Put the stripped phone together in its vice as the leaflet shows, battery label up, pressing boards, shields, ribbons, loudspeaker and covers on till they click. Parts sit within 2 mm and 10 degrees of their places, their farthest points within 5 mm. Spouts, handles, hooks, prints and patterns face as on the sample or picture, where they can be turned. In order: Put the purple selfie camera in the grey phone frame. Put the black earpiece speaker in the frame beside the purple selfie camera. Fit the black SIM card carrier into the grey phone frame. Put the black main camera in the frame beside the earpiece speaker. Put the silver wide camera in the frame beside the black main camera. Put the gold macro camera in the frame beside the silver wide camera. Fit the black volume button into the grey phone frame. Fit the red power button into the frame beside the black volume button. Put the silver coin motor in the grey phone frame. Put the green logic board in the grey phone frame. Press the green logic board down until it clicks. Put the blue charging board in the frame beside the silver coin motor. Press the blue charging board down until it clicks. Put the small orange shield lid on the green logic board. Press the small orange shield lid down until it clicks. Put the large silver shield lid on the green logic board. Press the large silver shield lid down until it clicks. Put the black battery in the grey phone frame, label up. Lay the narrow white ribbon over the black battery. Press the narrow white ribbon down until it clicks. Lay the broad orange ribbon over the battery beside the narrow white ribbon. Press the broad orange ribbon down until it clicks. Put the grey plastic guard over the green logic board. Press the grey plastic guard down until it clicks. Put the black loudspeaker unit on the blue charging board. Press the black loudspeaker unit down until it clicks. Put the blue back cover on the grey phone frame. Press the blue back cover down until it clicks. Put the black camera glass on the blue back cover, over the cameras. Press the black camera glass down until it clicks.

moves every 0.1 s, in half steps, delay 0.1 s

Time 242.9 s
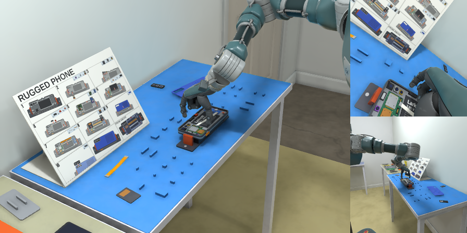C530 R511683560498600499420499560050t509503624i513591625m506545564r490543556l478541551e570614617

Rt503501499i501498499m500500508r500499508l500499506
Rt502507494i500492490
Rt502511486i501489484
Rt501511484i501490484
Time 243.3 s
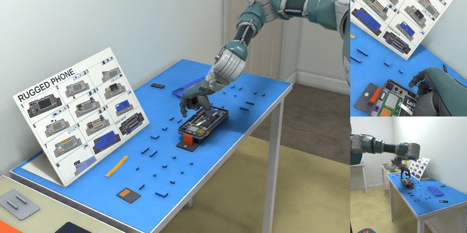C530 R511684560498600499420499560045t515505623i515586623m506544574r490540565l478539559e570614617

Rt501510488i502491491
Rt501512494i501490497
Rt501510498i501489500
Rt501510500i501489501
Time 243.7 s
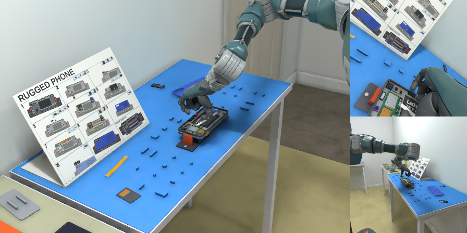C530 R511684560498600499420499560023t516520607i517572607m506544575r490541566l478539560e570614617

Ri501495500
Rt501504500i501496500
Rt500502500i500499499
Rt500499498i501493497m500500499r500500499l500501499
